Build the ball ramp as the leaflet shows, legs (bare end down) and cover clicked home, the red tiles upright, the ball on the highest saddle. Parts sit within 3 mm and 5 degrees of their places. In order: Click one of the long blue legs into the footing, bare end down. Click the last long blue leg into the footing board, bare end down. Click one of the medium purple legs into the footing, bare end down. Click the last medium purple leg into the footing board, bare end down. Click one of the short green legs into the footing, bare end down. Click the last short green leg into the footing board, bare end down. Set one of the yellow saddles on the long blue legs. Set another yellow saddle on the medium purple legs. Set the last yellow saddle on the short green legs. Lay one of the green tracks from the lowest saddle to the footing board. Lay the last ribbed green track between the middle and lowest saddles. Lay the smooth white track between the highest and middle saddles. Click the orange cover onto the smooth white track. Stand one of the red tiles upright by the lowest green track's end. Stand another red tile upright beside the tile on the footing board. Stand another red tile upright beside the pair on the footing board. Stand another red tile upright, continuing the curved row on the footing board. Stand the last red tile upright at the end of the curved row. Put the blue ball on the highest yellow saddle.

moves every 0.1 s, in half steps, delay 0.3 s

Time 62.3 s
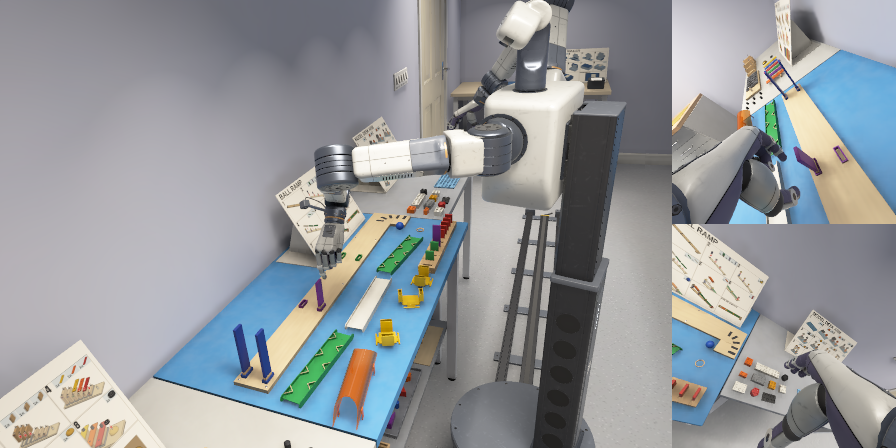C525 R609630699500600500419500559096t515488623i521606624m504606625r487607622l472604602e661518646 L477680556499600499528501596024t515480624i515426626m506456572r490460562l479461558e490589512

L592496572502460499500r500500502
L591498570500460500500
L591500570499458498500e522520564
L592500572501458497500
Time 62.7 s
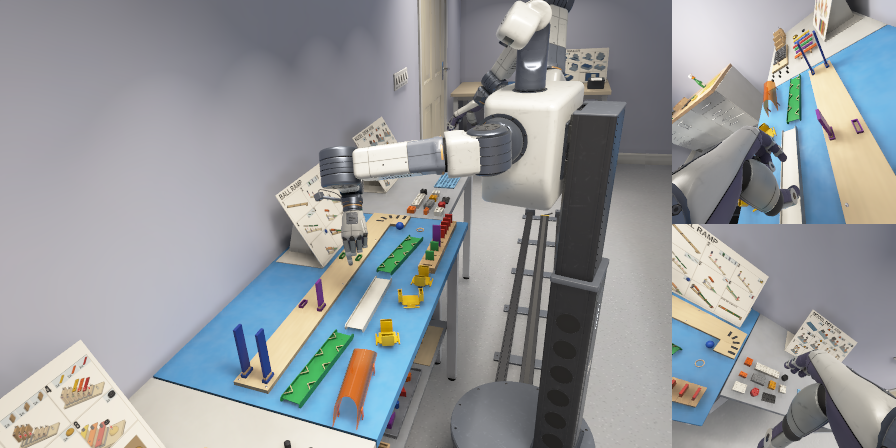C525 R609630699500600500419500559096t515488623i521606624m504606625r487607622l472604602e661518646 L496678570499600499500501600023t515479624i515426626m506457574r490460565l478461559e492594526

L590498572502460499500
L589500570502460499500
L591502570502458499500
L591502570502458499500
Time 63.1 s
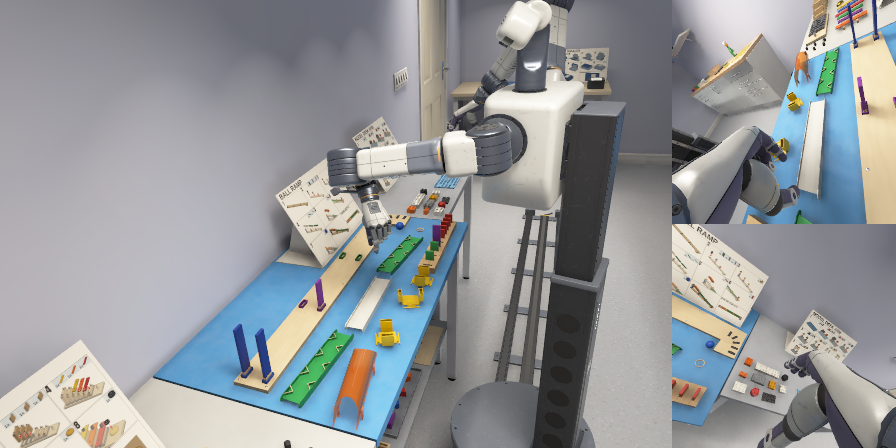C525 R609630699500600500419500559096t515488623i521606624m504606625r487607622l472604602e661518646 L514678584500600499472501596023t515479624i515426626m506457574r490460566l478461559e497599539

L591502570502460499500
L591502570502460499500
L591504568502460499500
L591506570502460499500
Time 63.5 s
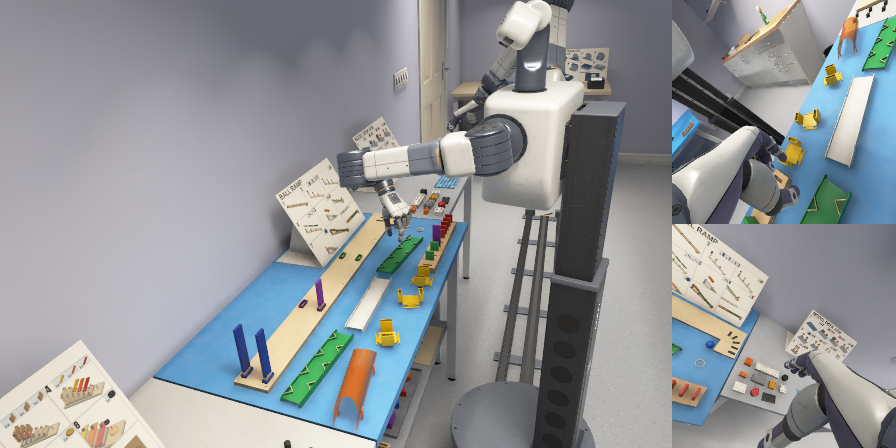C525 R609630699500600500419500559096t515488623i521606624m504606625r487607622l472604602e661518646 L533678599500600499446501584023t515479624i515426626m506457574r490460566l478461559e503604550

L589508570502460499500e545530542
L586510567502460499500e548550533
L576512560502466499500e548554525
L561514548502472499500e542542520
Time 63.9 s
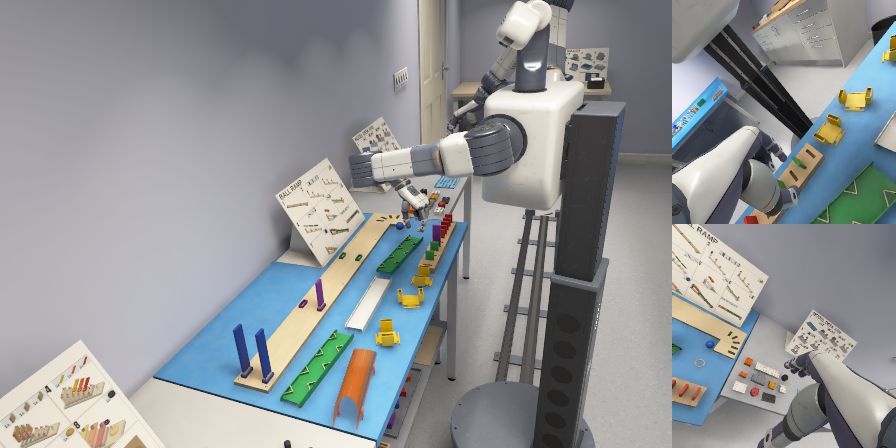C525 R609630699500600500419500559096t515488623i521606624m504606625r487607622l472604602e661518646 L551679613500600499424500565023t515479624i515426626m506457574r490460566l478461559e511608559

L539520532503480501500e528522516
L523528518503488501500
L509534508
L503532501e514524498
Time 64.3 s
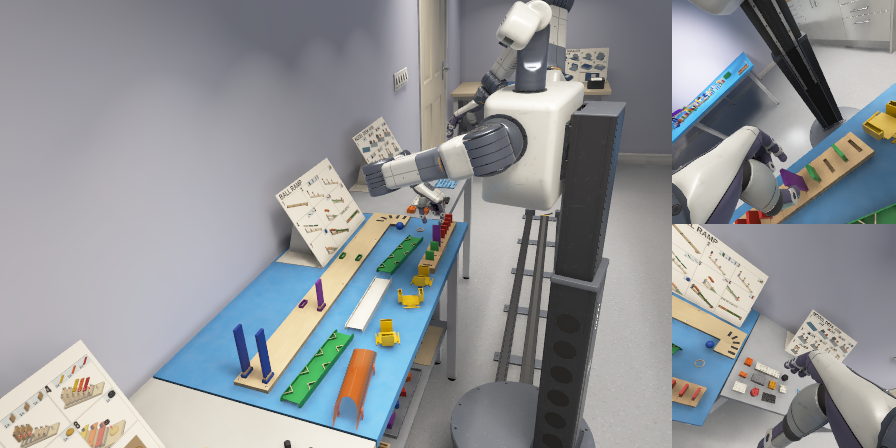C525 R609630699500600500419500559096t515488623i521606624m504606625r487607622l472604602e661518646 L567681625500600499411501545023t515479624i515426626m506457574r490460566l478461559e521617566

L500522500e510520497
L500508500
L500500500500500500500
hold
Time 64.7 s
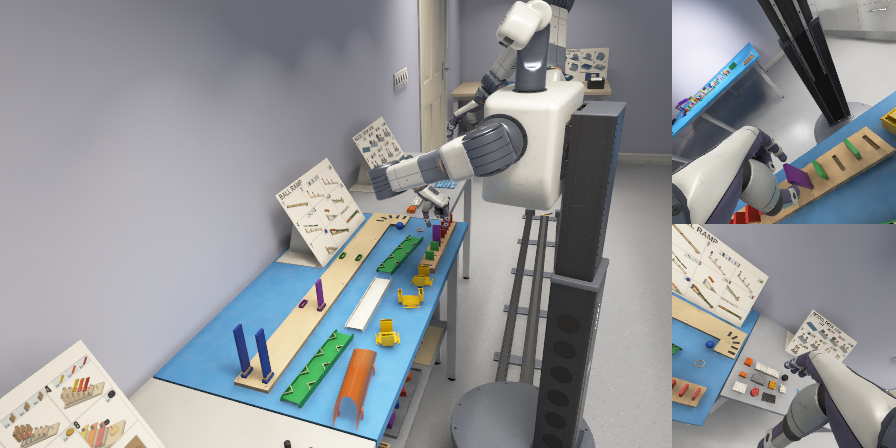C525 R609630699500600500419500559096t515488623i521606624m504606625r487607622l472604602e661518646 L570687627500600500409500541023t515479624i515426626m506457574r490460566l478461559e525620567

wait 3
L500502500t500496500i500506500
hold
L500502500t500496500i500506500
Lt500496500i500506500
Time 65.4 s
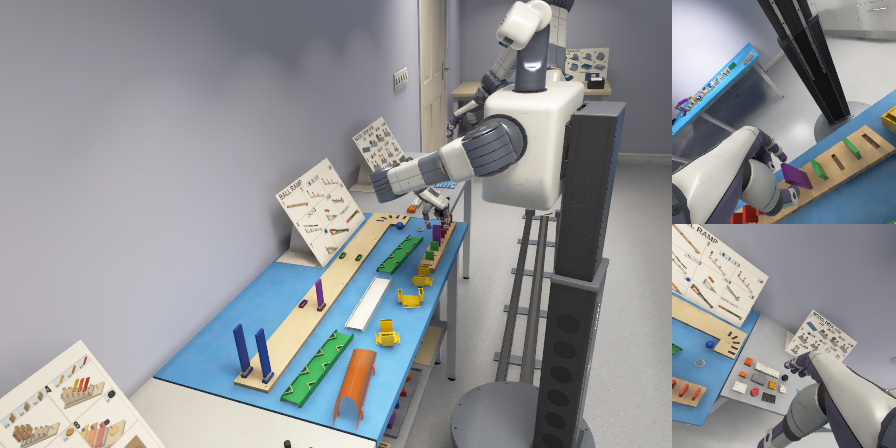C525 R609630699500600500419500559096t515488623i521606624m504606625r487607622l472604602e661518646 L570688627500600500409500541023t515479624i515426626m506457574r490460566l478461559e525622566

Lt500496500i500506500
Lt500496500i500504500
Lt500497499i500505498
L500498500t501492498i502510497m500500498r500500498l501500498
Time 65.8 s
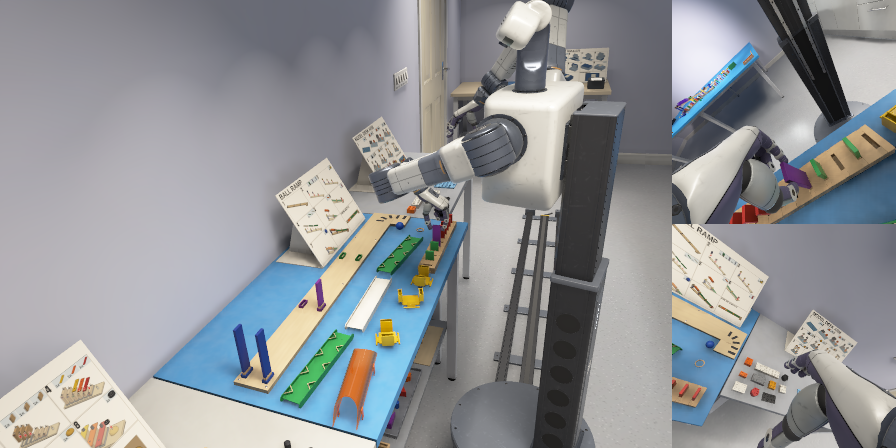C525 R609630699500600500419500559096t515488623i521606624m504606625r487607622l472604602e661518646 L570688627500600500409500540015t515475624i515433626m506457574r490460566l478461559e525622566

L500486500t501487497i502514496m500500497r500500497
L497468499t501487497i502512497m500500497l501500497
L487446493500496500500t501486497i502512497m500500497r500500497
L476432484500490500500m500500497r500500497l501500497
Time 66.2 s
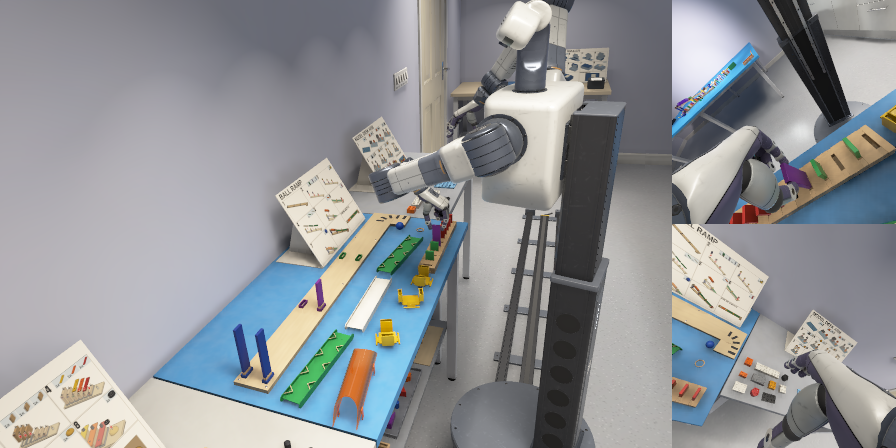C525 R609630699500600500419500559096t515488623i521606624m504606625r487607622l472604602e661518646 L570688627500600500409500541013t515474624i515436625m506457573r490460565l479461558e525622566

L450426470500480500500m500500497r500500497
L429432455499472498500
L412446446499466498500i501513496m500500497r500499497l500500498
L406456442498464501500
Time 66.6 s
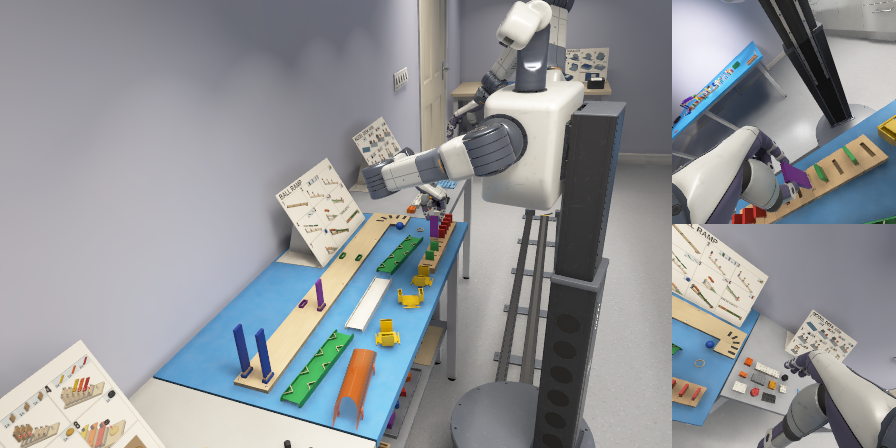C525 R610630699500600500419500559096t515488623i521606624m504606625r487607622l472604602e661518646 L567677625500600500407499536012t515473624i516436626m507457569r490460561l479461555e520617564

L401466439498462501500
L401472439500462500500m500500497r499499498l500499499
L400478437500462500500
L401484439500462500500
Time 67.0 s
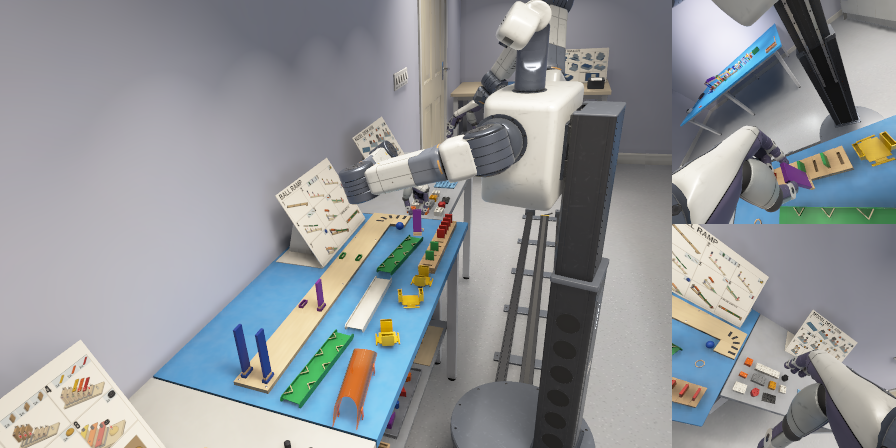C525 R609630699500600500419500559096t515488623i521606624m504606625r487607622l472604602e661518646 L549666614500600500401500514012t515473624i515436626m507456566r490459558l479461553e505612547

L398488438497460499500m500499499r500499499l500499499
L398490438499460498500
L400494437500462500500
L398496438500462500500
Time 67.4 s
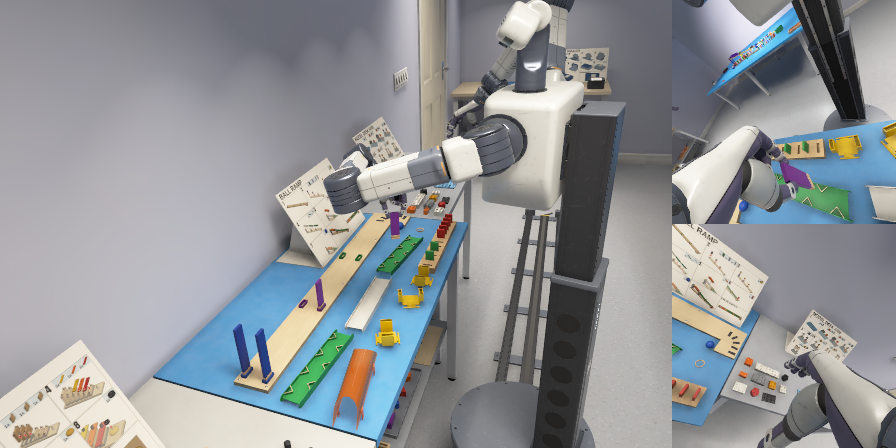C525 R609630699500600500419500559096t515488623i521606624m504606625r487607622l472604602e661518646 L529662602500600501401500487012t515473624i515436626m507456563r490459557l478460552e495609525

L398500438498460501500
L396504437498460501500
L398508436498460501500
L398510438500460500500
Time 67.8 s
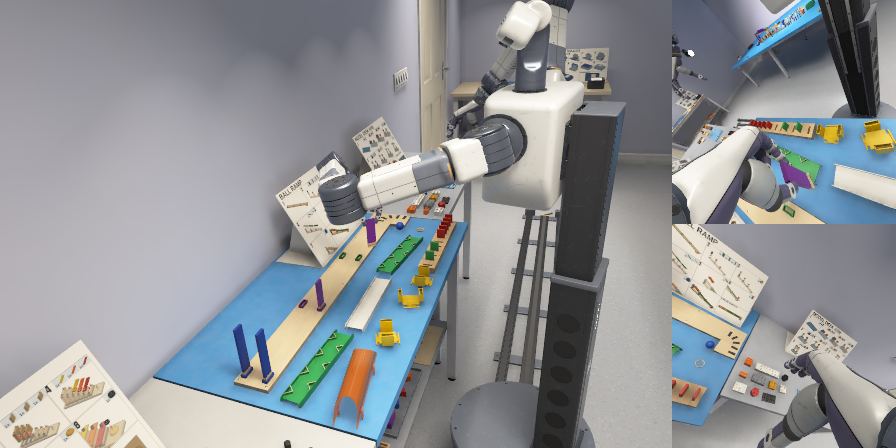C525 R609630699500600500419500559096t515488623i521606624m504606625r487607622l472604602e661518646 L509661590500600500408500460013t515473624i515436626m507456563r490458556l478459551e493606505

L400514437501460502500
L401518439501462502500
L400524437498462501500
L402530441500462500500
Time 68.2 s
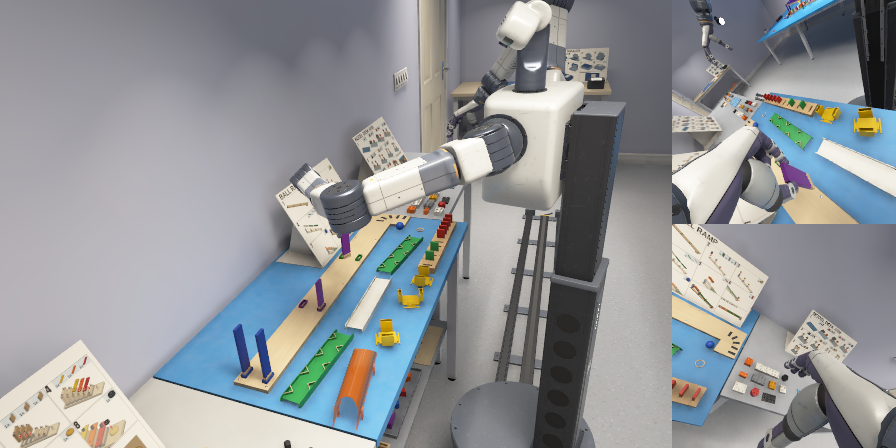C525 R609630699500600500419500559096t515488623i521606624m504606625r487607622l472604602e661518646 L488662577500600500423500436013t515473624i515436626m507456563r490458556l478459551e494605490

L404542442501462502500
L412550446501466502500
L429562455498472501500
L448566468498480501500
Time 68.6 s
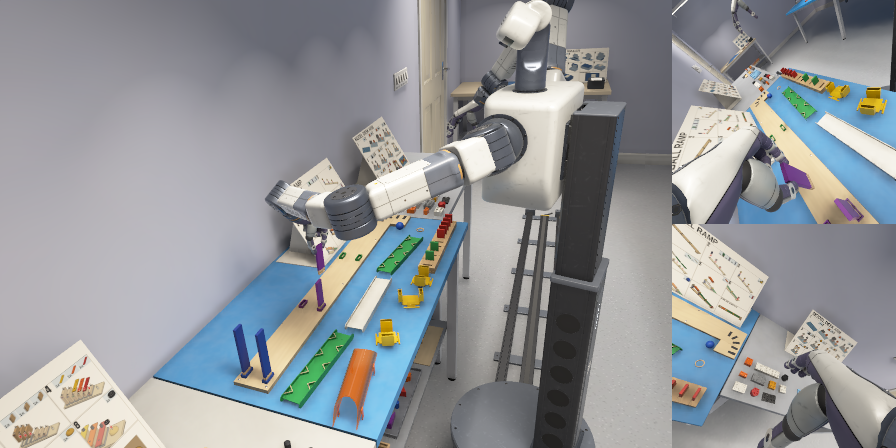C525 R609630699500600500419500559096t515488623i521606624m504606625r487607622l472604602e661518646 L468667564500600500443500418013t515473624i515436626m507456563r490458556l478459551e496605482

L474560485501490502500
L489546493501496502500
L498524501
L500510500
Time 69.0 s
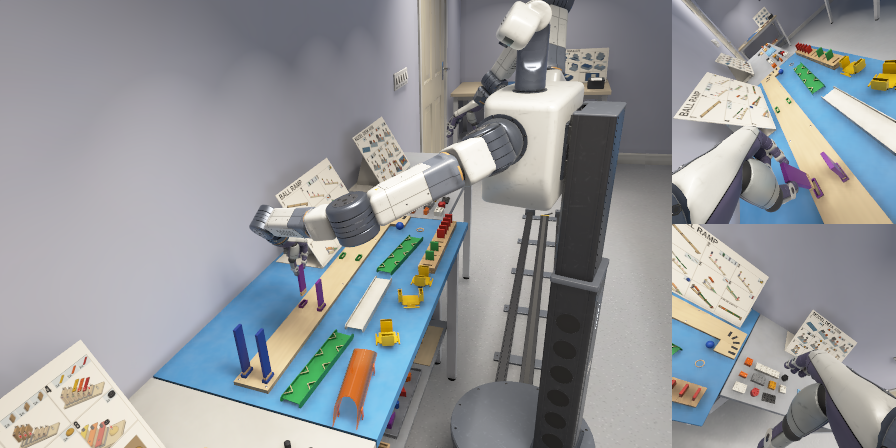C525 R609630699500600500419500559096t515488623i521606624m504606625r487607622l472604602e661518646 L455680556501600499458500409013t515473624i515436626m507456563r490458556l478459551e497609482

hold
hold
hold
hold
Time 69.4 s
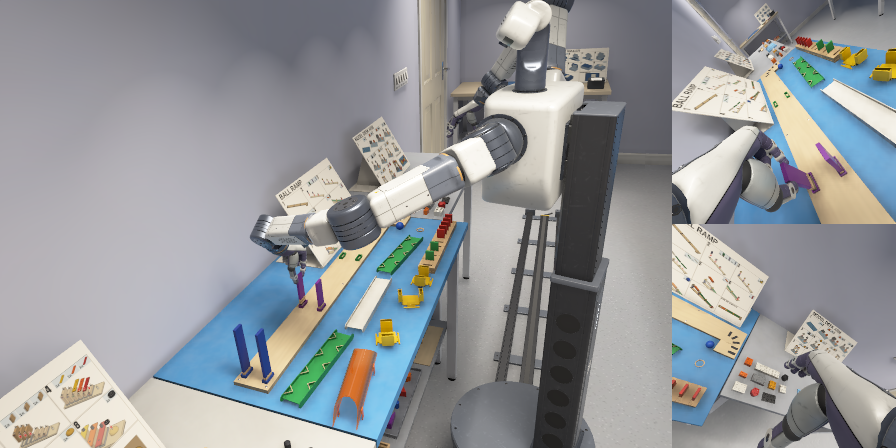C525 R609630699500600500419500559096t515488623i521606624m504606625r487607622l472604602e661518646 L454684556500600500459500409013t515473624i515436626m507456563r490458556l478459551e498611484

hold
L501500502498498501500
L501502502497498499500
hold
L501504502
L501506502
L500508500
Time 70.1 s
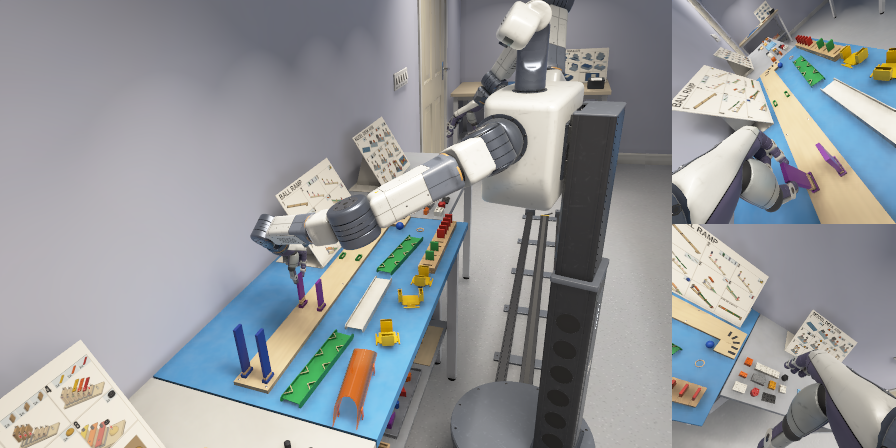C525 R609630699500600500419500559096t515488623i521606624m504606625r487607622l472604602e661518646 L454685556500600499460499408013t515473624i515436626m507456563r490458556l478459551e498611484

L500508500
L500506500
hold
hold
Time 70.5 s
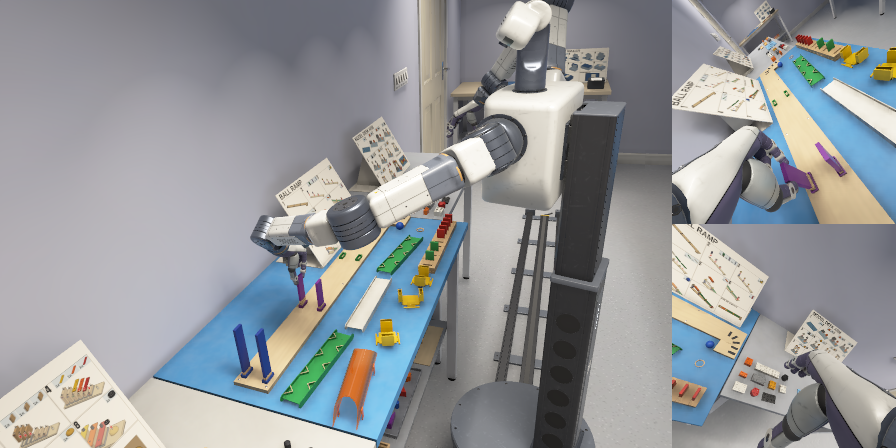C525 R609630699500600500419500559096t515488623i521606624m504606625r487607622l472604602e661518646 L454686556500600498460499408013t515473624i515436626m507456563r490458556l478459551e498612485

hold
L500492500
L500484500
L500484500
hold
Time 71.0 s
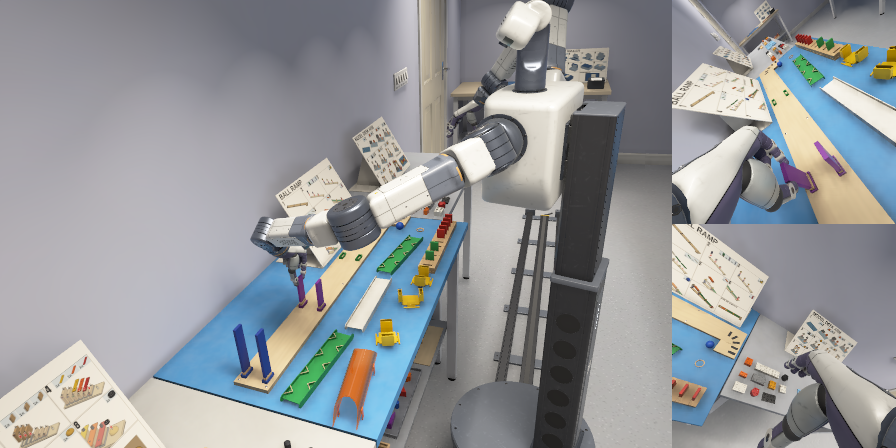C525 R609630699500600500419500559096t515488623i521606624m504606625r487607622l472604602e661518646 L454686556500600498460499408013t515473624i515436626m507456563r490458556l478459551e498612485

hold
hold
hold
hold
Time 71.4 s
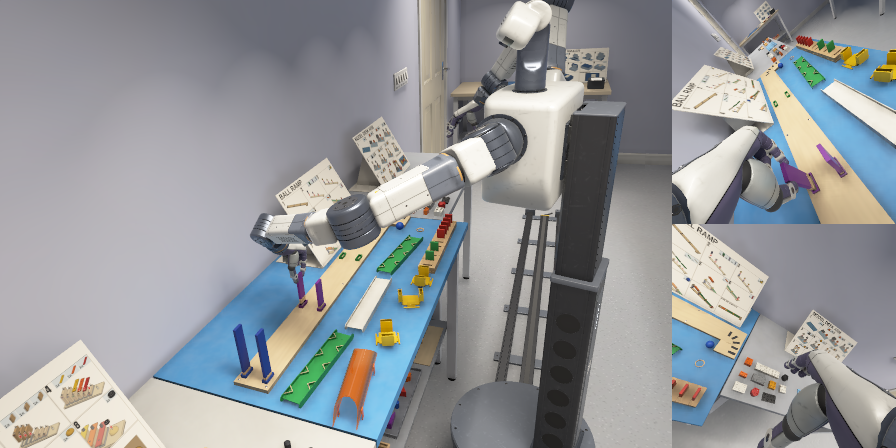C525 R609630699500600500419500559096t515488623i521606624m504606625r487607622l472604602e661518646 L454684556500600499460499408013t515473624i515436626m507456563r490458556l478459551e498611484

hold
L500506500
L501510502
L501512502
L499508503
L500508500
L500506500
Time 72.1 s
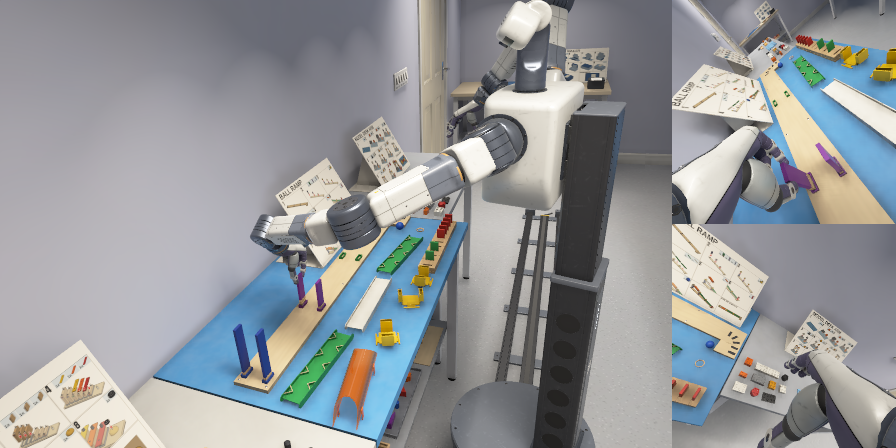C525 R609630699500600500419500559096t515488623i521606624m504606625r487607622l472604602e661518646 L454685556500600498460499408013t515473624i515436626m507456563r490458556l478459551e498612484

hold
hold
hold
L500504500
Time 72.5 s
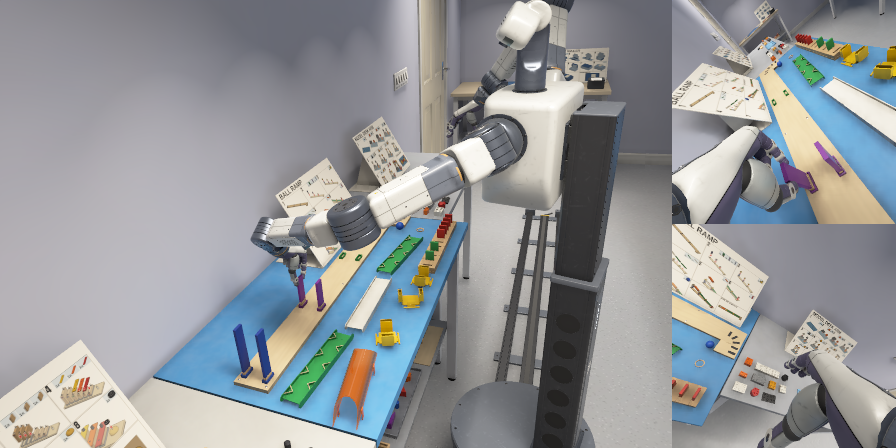C525 R609630699500600500419500559096t515488623i521606624m504606625r487607622l472604602e661518646 L454687556500600498460499408013t515473624i515436626m507456563r490458556l478459551e498612485

L500508500
L500510500
L500510500
L500510500
L500512500498500501500
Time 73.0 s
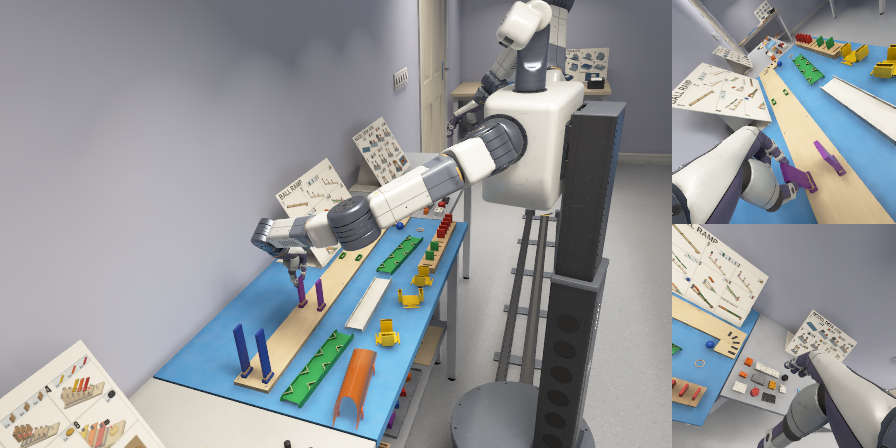C525 R610630699500600500419500559096t515488623i521606624m504606625r487607622l472604602e661518646 L454687556500600499460499408013t515474624i515436625m507456563r490458556l478459551e498613485

hold
hold
hold
L499502498
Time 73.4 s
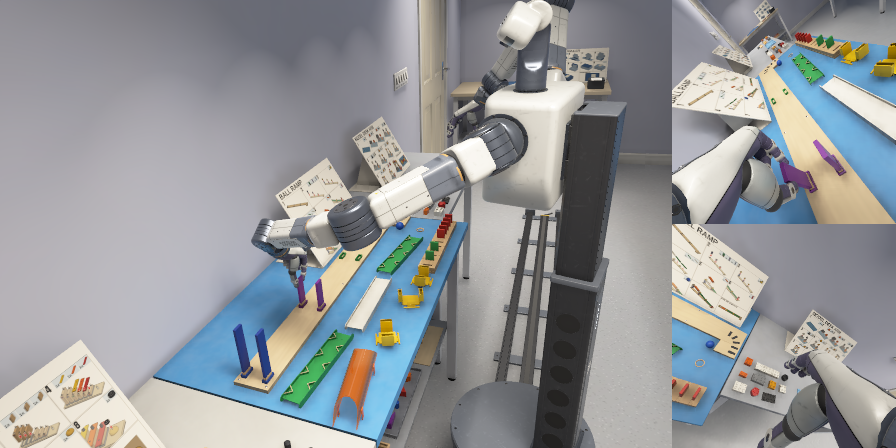C525 R610630699500600500419500559096t515488623i521606624m504606625r487607622l472604602e661518646 L454688556500600498460498408013t515474624i515436625m507456563r490458556l478459551e498613486

L500494500
hold
L500496500
hold
hold
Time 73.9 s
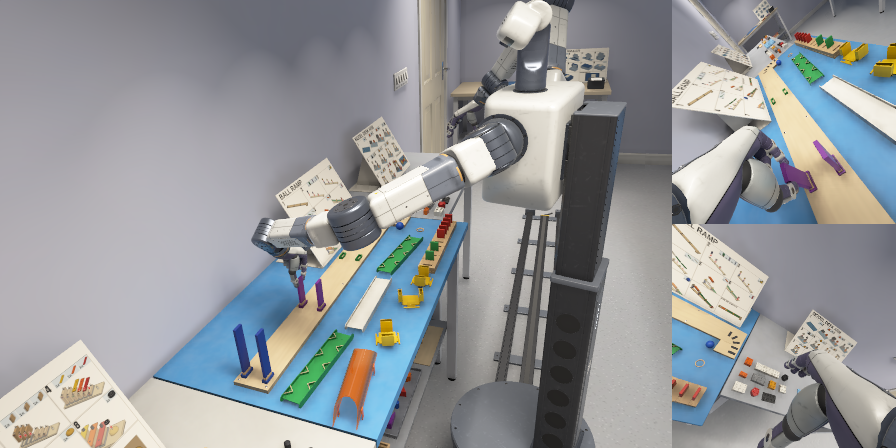C525 R610630699500600500419500559096t515488623i521606624m504606625r487607622l472604602e661518646 L454688556500600498460498408013t515474625i515436625m507456563r490458556l478459551e498613485

hold
L500500500t500493498i501506498
L500502500t499500500i500500501
Lt500502500i500498500
L500498500t500504500i500496500
L500486500t500508500i500491499m500500502r500501502l500501502
